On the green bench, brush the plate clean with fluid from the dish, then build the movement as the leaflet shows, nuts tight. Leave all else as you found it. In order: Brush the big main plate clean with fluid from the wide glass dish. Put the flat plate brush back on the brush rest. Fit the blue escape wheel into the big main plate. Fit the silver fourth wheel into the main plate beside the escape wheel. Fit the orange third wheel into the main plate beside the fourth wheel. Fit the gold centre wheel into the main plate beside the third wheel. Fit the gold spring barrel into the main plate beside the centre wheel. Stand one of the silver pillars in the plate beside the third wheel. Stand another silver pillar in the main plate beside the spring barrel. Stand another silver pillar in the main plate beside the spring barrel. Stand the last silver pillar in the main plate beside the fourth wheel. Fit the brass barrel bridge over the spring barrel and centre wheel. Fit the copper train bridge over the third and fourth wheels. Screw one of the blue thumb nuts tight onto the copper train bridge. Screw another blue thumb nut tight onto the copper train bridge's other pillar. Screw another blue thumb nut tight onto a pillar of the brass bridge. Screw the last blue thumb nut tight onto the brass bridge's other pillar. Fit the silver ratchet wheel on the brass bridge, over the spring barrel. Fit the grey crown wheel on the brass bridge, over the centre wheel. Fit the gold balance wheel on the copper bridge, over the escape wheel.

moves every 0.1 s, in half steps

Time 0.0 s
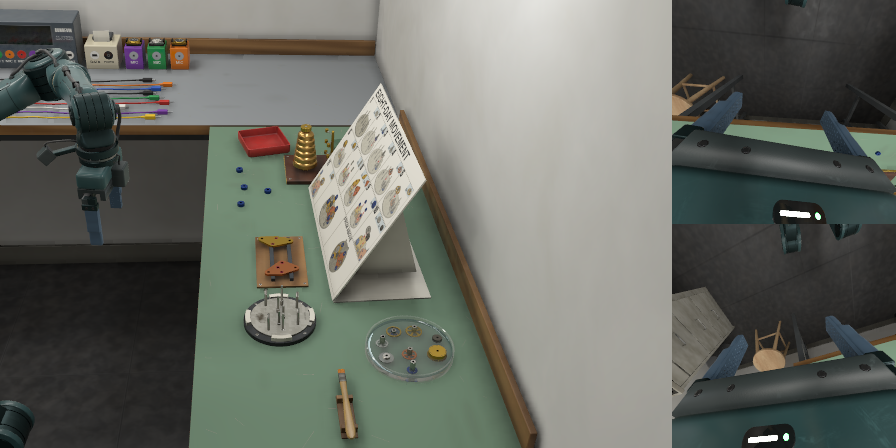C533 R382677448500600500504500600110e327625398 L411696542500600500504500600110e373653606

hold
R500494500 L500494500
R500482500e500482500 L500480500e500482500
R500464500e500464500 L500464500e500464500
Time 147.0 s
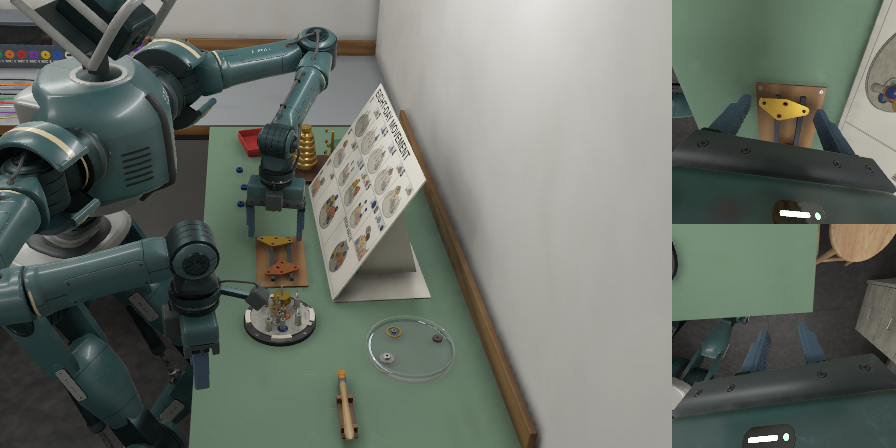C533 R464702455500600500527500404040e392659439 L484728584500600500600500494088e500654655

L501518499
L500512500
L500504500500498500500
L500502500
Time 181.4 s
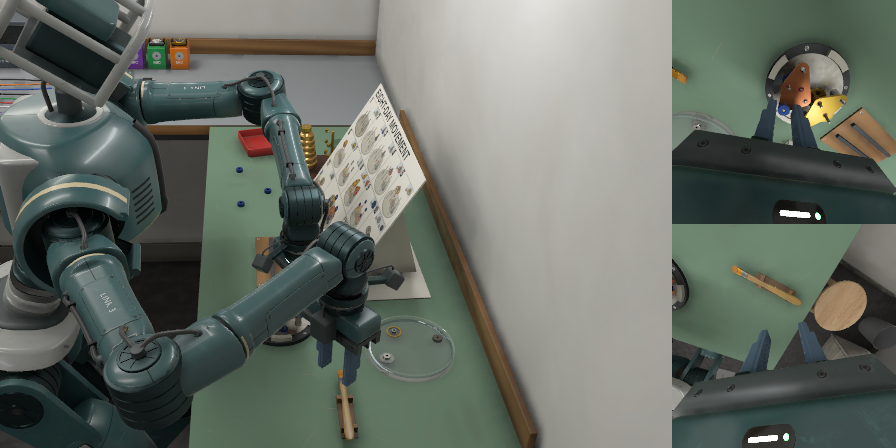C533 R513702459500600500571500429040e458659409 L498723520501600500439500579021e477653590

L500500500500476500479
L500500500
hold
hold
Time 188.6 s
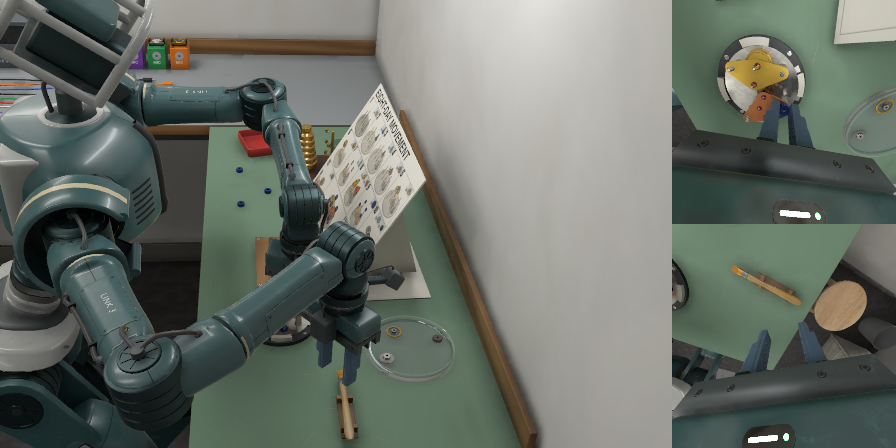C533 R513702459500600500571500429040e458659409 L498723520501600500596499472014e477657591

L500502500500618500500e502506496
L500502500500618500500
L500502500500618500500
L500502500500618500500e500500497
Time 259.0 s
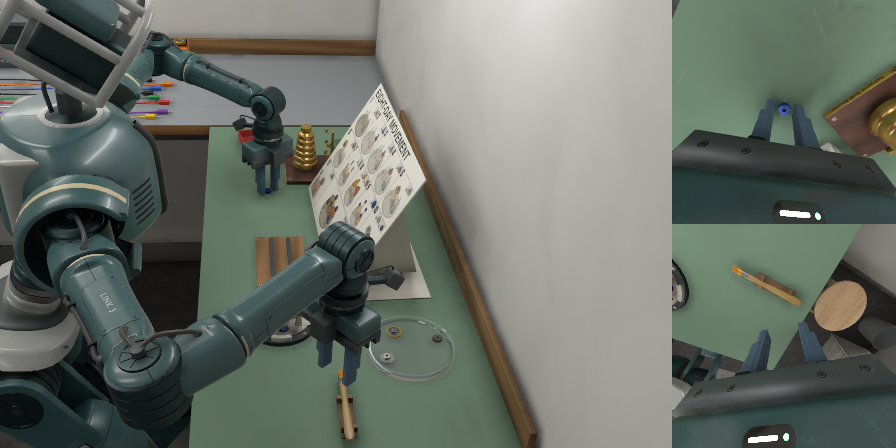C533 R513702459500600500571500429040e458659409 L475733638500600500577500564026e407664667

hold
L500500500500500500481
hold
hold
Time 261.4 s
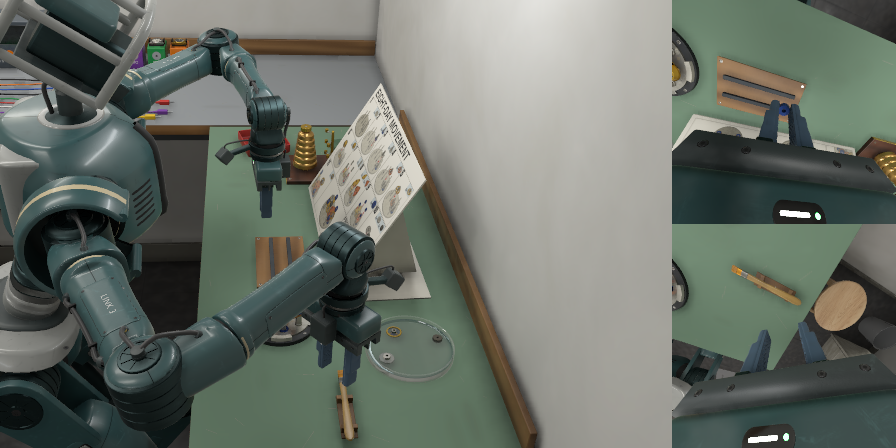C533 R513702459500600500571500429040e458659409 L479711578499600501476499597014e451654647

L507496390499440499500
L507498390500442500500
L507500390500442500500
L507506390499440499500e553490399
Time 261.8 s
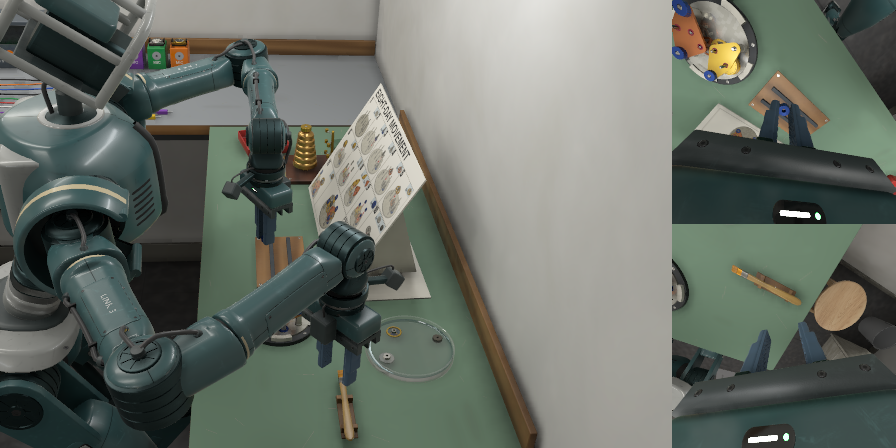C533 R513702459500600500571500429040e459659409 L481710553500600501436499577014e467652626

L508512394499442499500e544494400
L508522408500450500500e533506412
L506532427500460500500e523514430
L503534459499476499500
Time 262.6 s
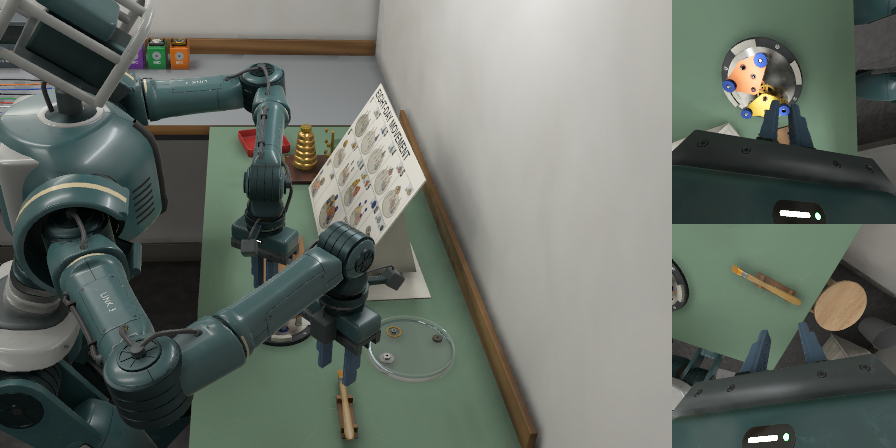C533 R513702459500600500571500429040e458659409 L482719531500600500411500545014e475655605

hold
L501500501
hold
hold
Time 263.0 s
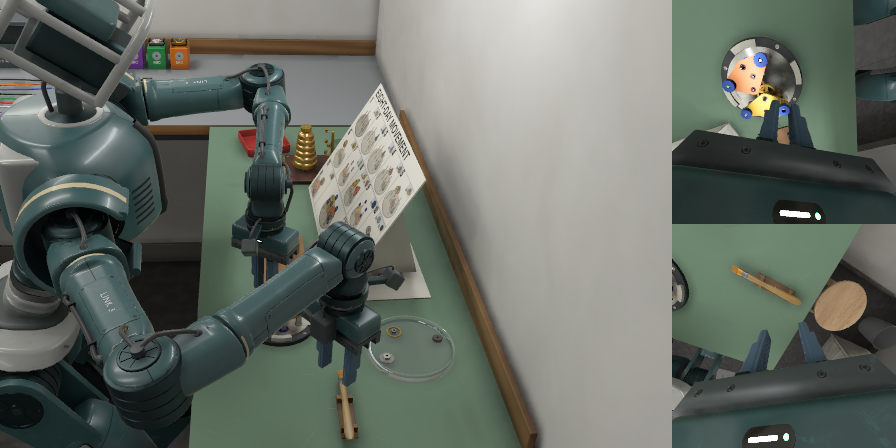C533 R513702459500600500571500429040e458659409 L482719531500600500411500545014e475655605

hold
L500502500
L500504500
L500506503
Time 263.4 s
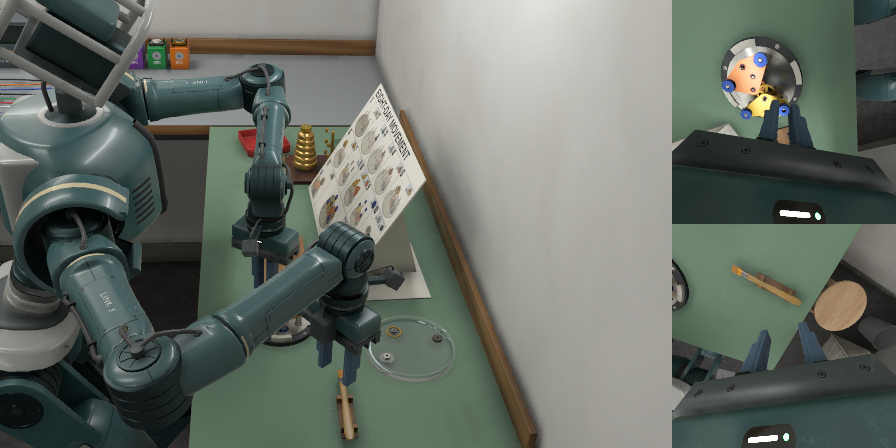C533 R513702459500600500571500429040e458659409 L482720531500600500411500545014e475655605

L501508504
L501508504
L501508501
L500508500
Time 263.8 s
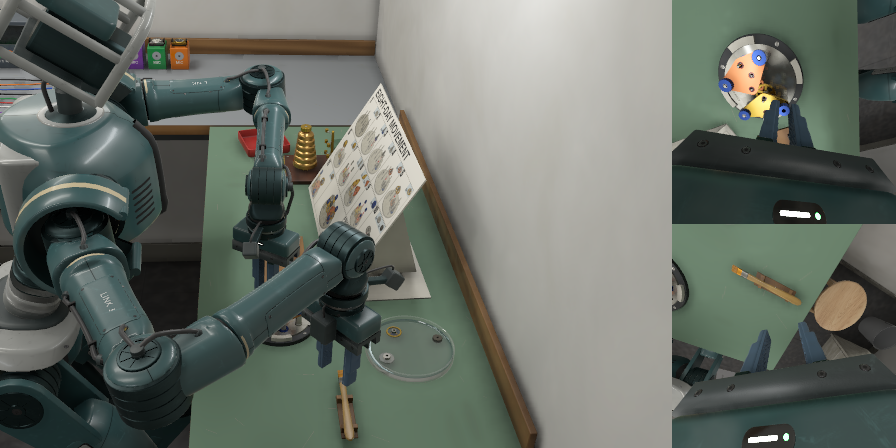C533 R513702459500600500571500429040e458659409 L482722531500600500411500545014e475656605

L500506500
L500504500
hold
hold
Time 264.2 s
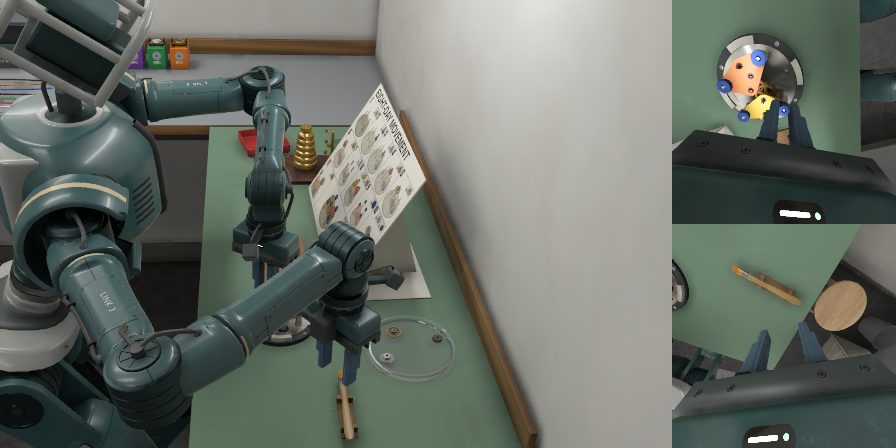C533 R513702459500600500571500429040e458659409 L482722531500600500411500545014e475657605

L500502500500546500500
L499502499499594499500
L500502500499610499500e500498497
L500502500500612500500
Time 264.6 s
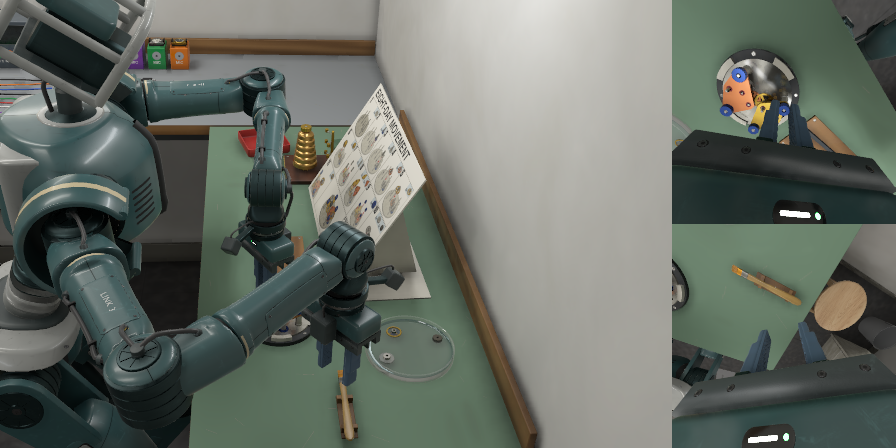C533 R513702459500600500571500429040e458659409 L482722531500600500447500585014e475657605

L500502500500612500500
L499502501500610500500
L499502501499610499500e498498504
L499502501500610500500
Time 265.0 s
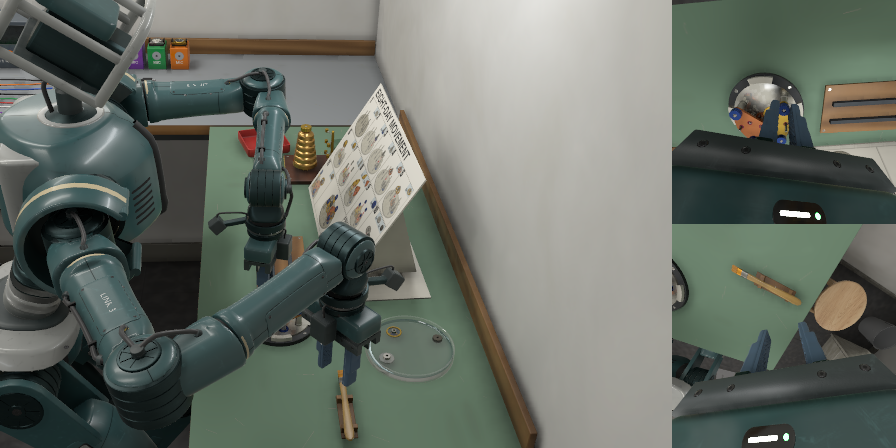C533 R513702459500600500571500429040e458659409 L482722532501600500529500596014e475657606

L501502501500610500500
L501502501500612500500
L501502501500612500500e500498500
L501502501500610500500
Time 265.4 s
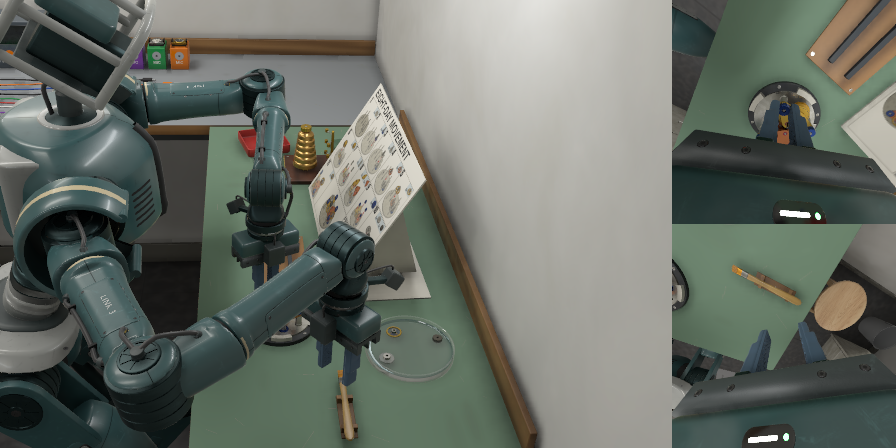C533 R513701459500600500571500429040e459659409 L482722532500600500591500541014e475658606

L501502501500610500500
L501502501500610500500
L501502501500610500500e500500500
L503502500500612500500
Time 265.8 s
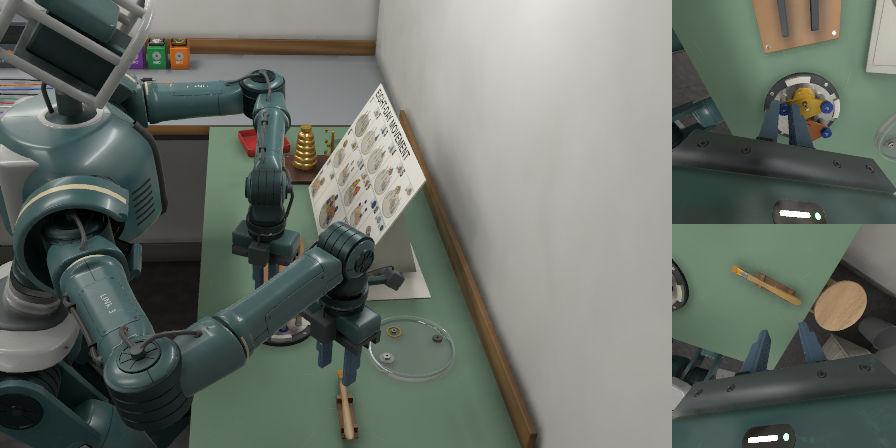C533 R513702459500600500571500429040e458659409 L483722532500600500592500461014e475658606

L503502500500612500500
L501502499499610499500e500500500
L501502499499610499500
L501502499499612499500
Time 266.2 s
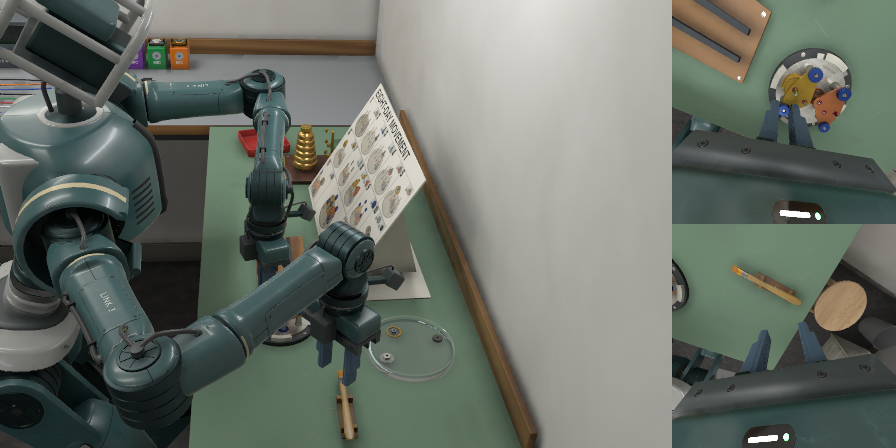C533 R513702459500600500571500429040e458659409 L483722532500600500531500405014e475659606

L501502499500610500500
L501502499500610500500e500496497
L501502499499612499500
L500502497499612499500
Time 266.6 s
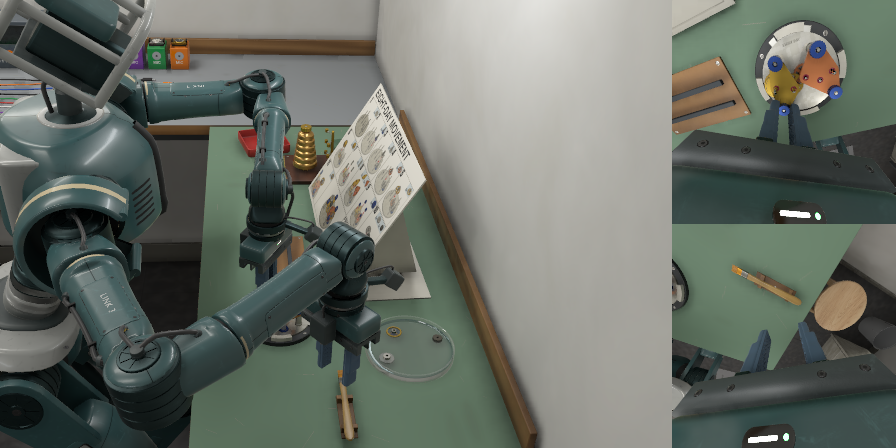C533 R513702459500600500571500429040e458659409 L483723532500600501459501409014e475659606

L500502497500610500500
L500502497500602500500e500500503
L500502497497564500500
L501502499499522501500
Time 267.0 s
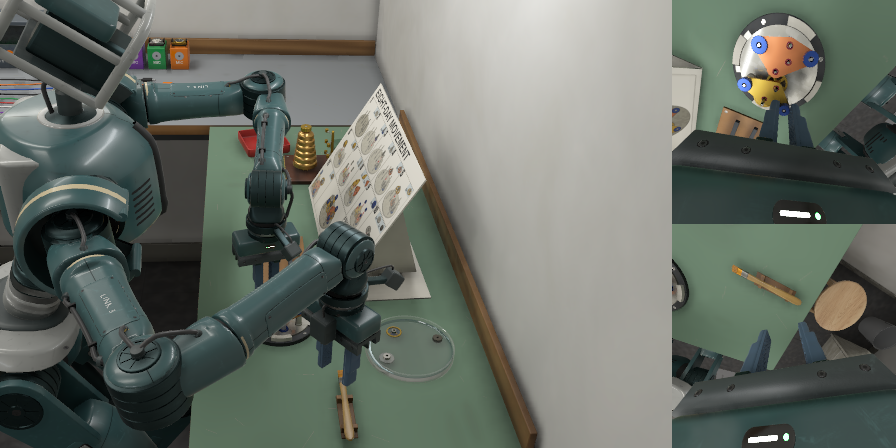C533 R513702459500600500571500429040e458659409 L483723531500600500406500466014e475659606

hold
hold
L500500500500500500500
hold
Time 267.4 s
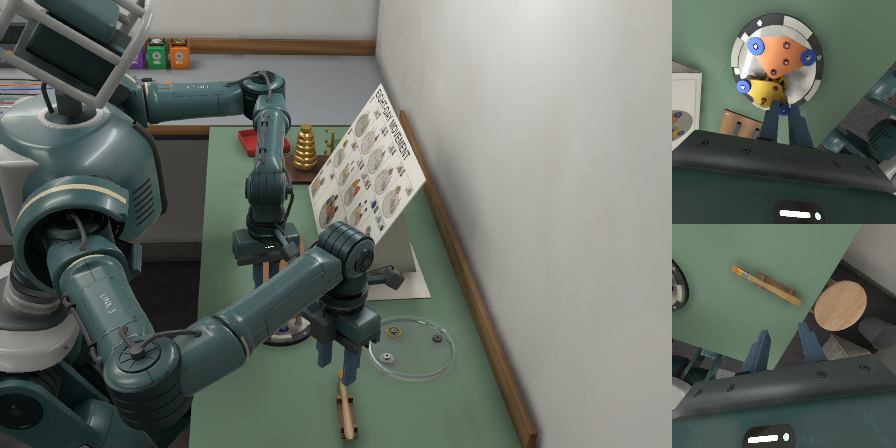C533 R513702459500600500571500429040e458659409 L483723531500600500405500468014e475659605

hold
hold
L501500499500448500510
L501500499500398500507
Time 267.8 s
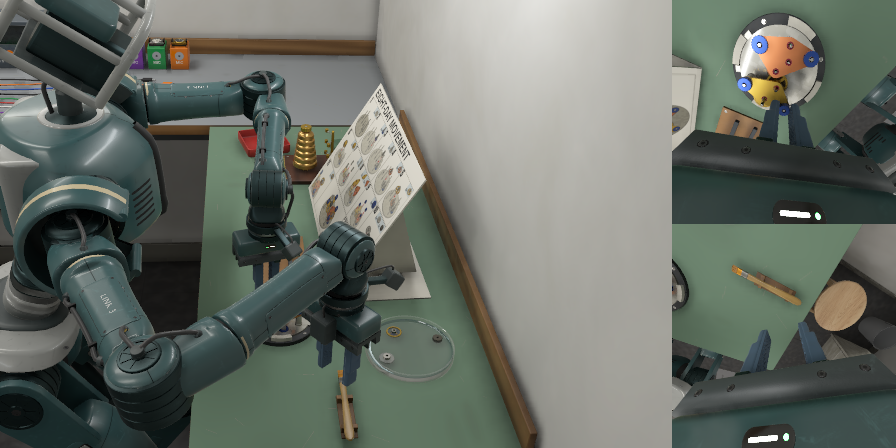C533 R513702459500600500571500429040e458659409 L483723531500600500411500454014e475659605

L501500499500384500500
L501502501500382500500e500494497
L501500501500382500500
L501500501500382500500
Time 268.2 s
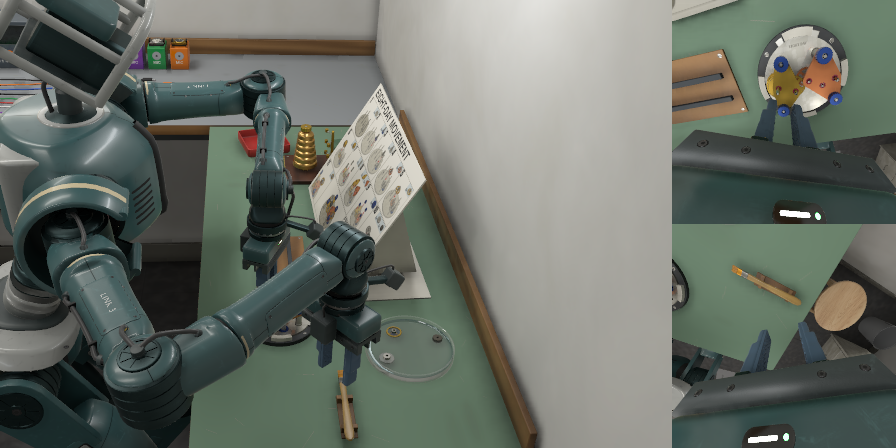C533 R513702459500600500571500429040e458659409 L483723531500600500480500402021e475659606

L499500501500382500500
L499500501500382500500e500496497
L499500501501382501500
L499500501501384501500
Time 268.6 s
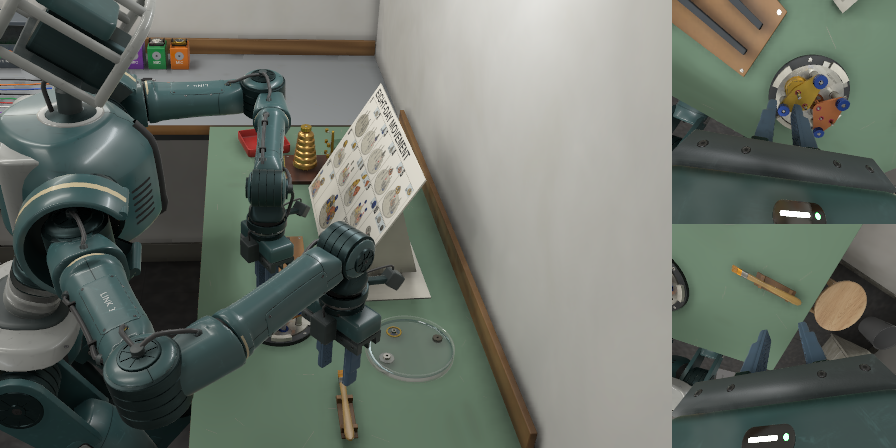C533 R513702459500600500571500429040e458659409 L483723532500600500565500424021e475659606

L500500500500382500500e500496497
L500500500500382500500
L497500500500382500500
L497500500500382500500e500496497
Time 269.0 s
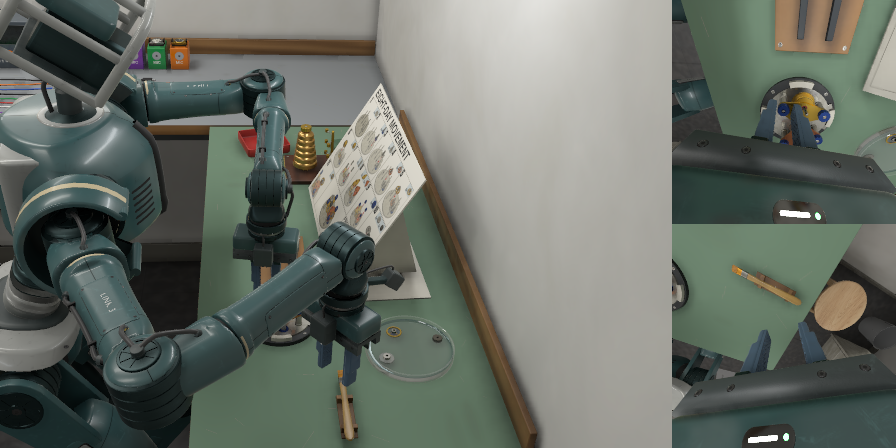C533 R513702459500600500571500429040e458659409 L483723532500600500600500504021e475659606

L499500499500384500500
L499500499501382501500
L500500500501382501500e500496500
L500500500500384500500
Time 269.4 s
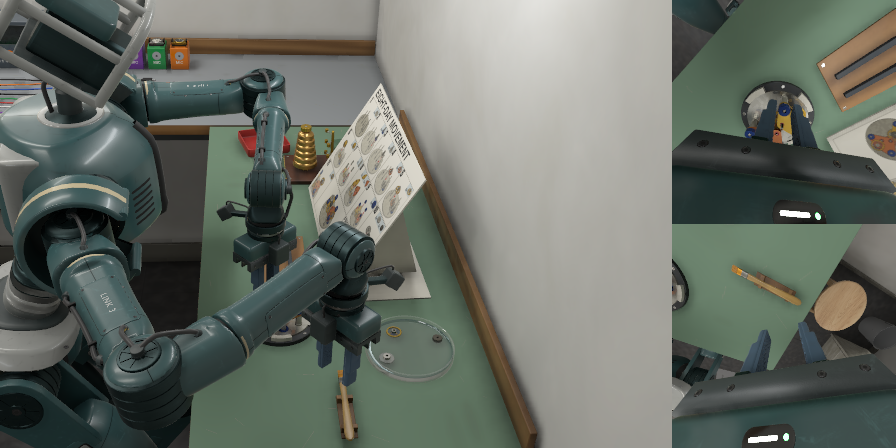C533 R513702459500600500571500429040e458659409 L482723532500600500568500573021e475658606

L499500499500382500500
L499500499500382500500
L500500500500382500500e500496497
L500500500500392500500
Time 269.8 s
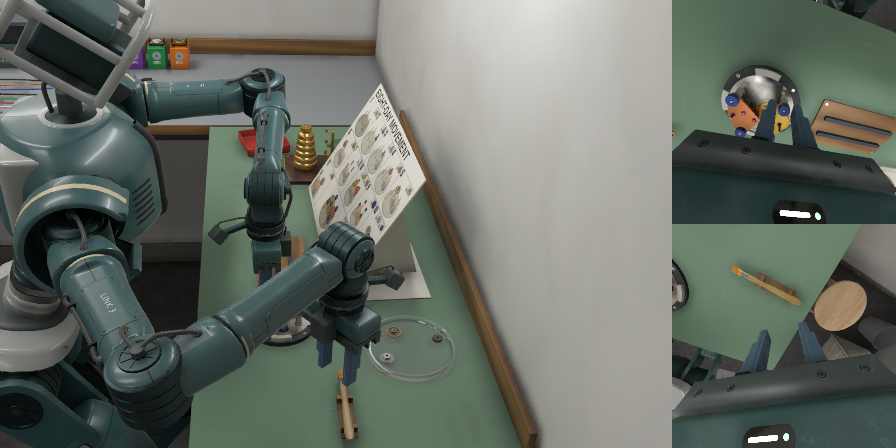C533 R513702459500600500571500429040e458659409 L482723531500600500485500599021e475657605

L500500500500430500500
L500500500500476500479
hold
hold
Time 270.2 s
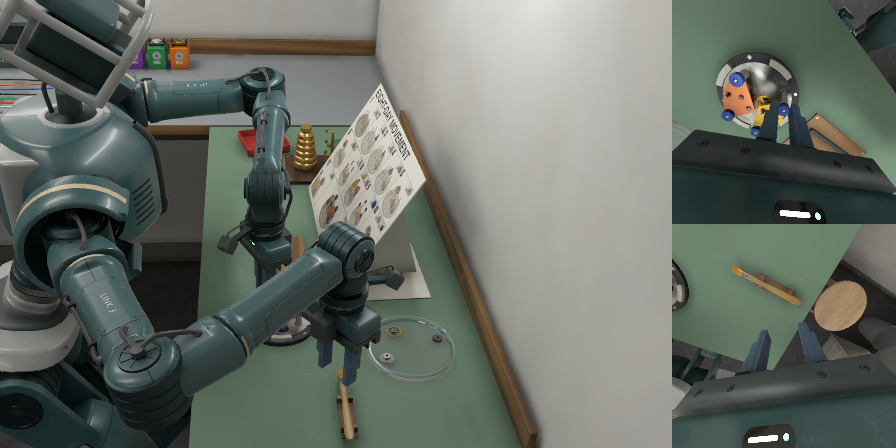C533 R513702459500600500571500429040e458659409 L482723531500600500446500584015e475657605

hold
L500500500500508500500
L500500500500550500500e500496497
L500500500500594500500
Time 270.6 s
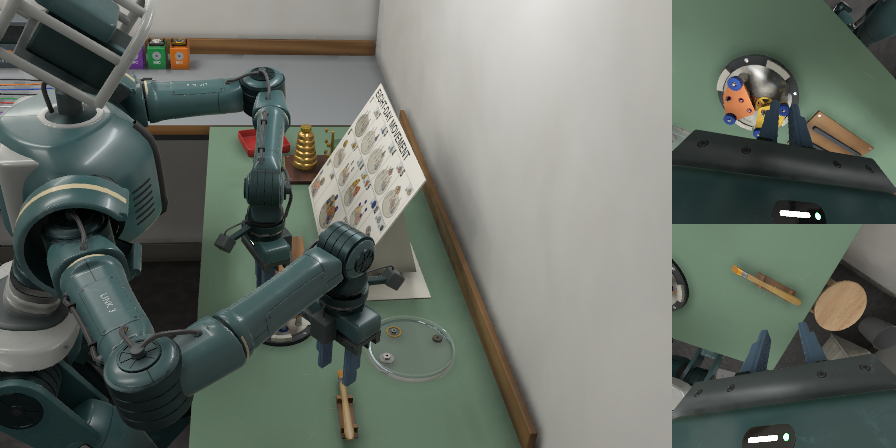C533 R513702459500600500571500429040e458659409 L482723531500600500461500592014e475657605

L500500500500612500500
L500500500500618500500e500504503
L500500500500618500500
L501500501500616500500e500502500
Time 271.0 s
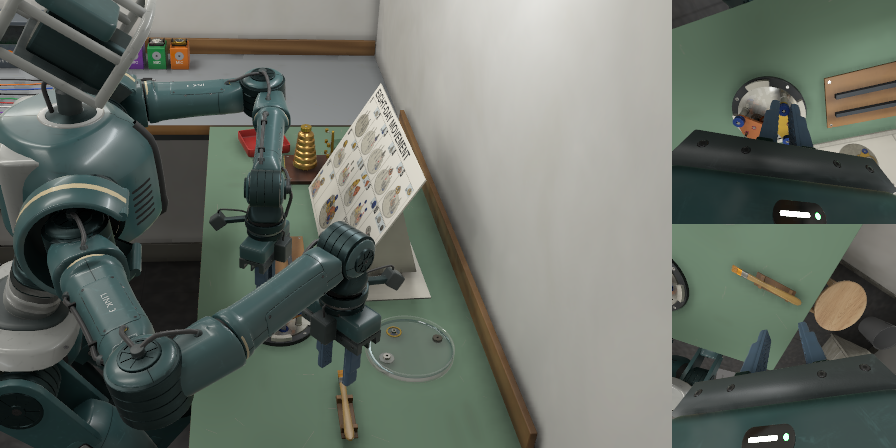C533 R513702459500600500571500429040e458659409 L482723532500600500546500589014e475658606

L501500501500618500500
L501500501500618500500e500502500
L503500500500618500500
L503500500500618500500e500498497
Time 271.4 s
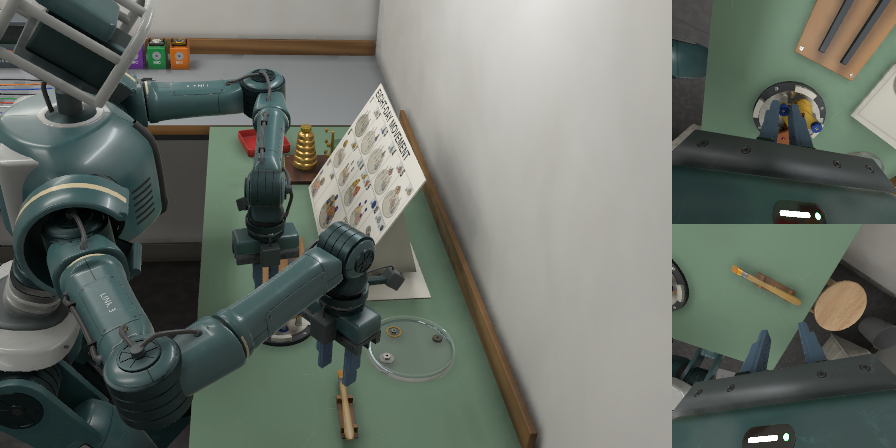C533 R513702459500600500571500429040e458659409 L482723532500600500598500519014e475659606

L501500499500618500500
L501502499500618500500
L501502499499616501500e500502500
L501502499500616500500
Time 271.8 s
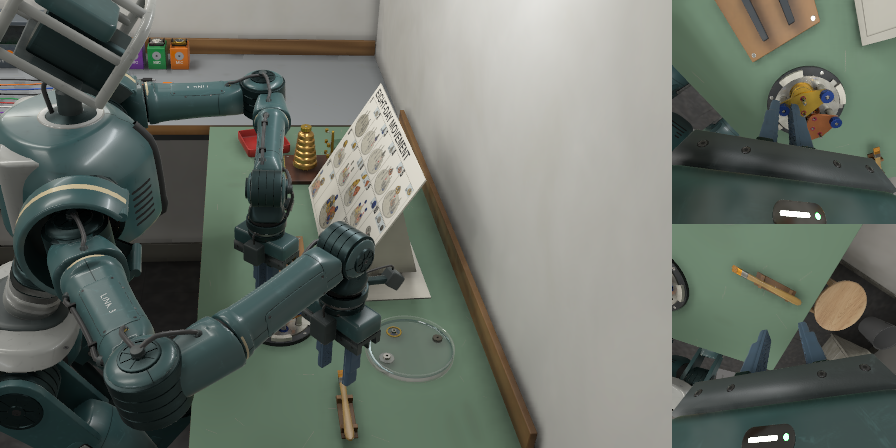C533 R513701459500600500571500429040e458659409 L483723532500600500576500435014e475659606

L501502499499616499500
L501502499500618500500e500498500
L501502499500620500500
L500502497500618500500
